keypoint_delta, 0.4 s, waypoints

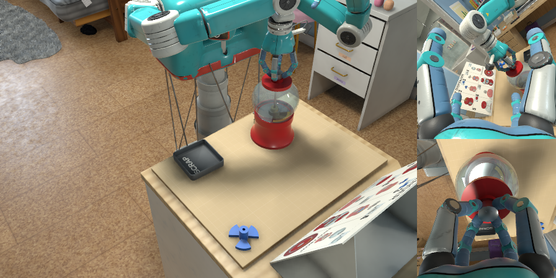R 158 630 936, 1 100 -2, -29 -1 -96, 20, tips 0 -17 122, 20 0 121, 0 16 123, -14 0 122. L 277 454 1112, -60 7 -79, -80 0 60, 126, tips 0 73 123, 73 0 123, 0 -73 123, -73 0 123. Camera 863, -3 68 73, 100 4 0

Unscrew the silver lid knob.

R502499501475499485526499519t500518489i477500487m500471480r525500483 L501500500
